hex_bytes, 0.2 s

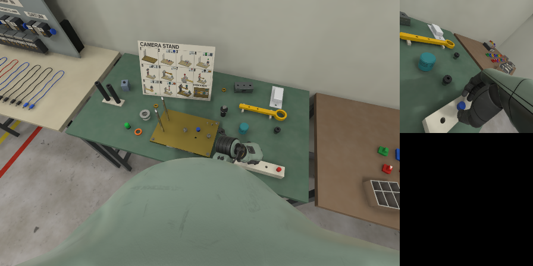R 213 811 316, 0 100 -1, 97 0 23, 33, tips 19 31 149, 30 84 150, 8 82 150, -13 48 80. Base. Camera 882, 0 87 49, 100 0 0

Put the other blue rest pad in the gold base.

80180088C800800800C8C80181B8008007E38008007D2800800800800800800800
